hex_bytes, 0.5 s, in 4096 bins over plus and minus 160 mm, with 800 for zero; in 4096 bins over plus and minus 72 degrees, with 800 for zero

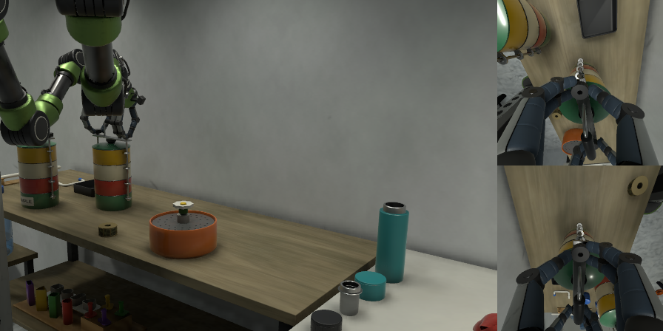R -398 257 1679, 0 100 -1, -47 -1 -88, 18, tips 0 -19 145, 12 17 146, -12 15 146. L -518 257 1767, -1 100 -1, 79 1 61, 17, tips 0 20 145, 12 -13 146, -12 -16 146. Base. Camera 1322, 0 21 98, 100 -2 0

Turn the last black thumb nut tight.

7FD7FE7FA803802A92D6380077982480087581E8008658197F78047F97F9807A9ED8880086A81C8007A78178007AD818800800800
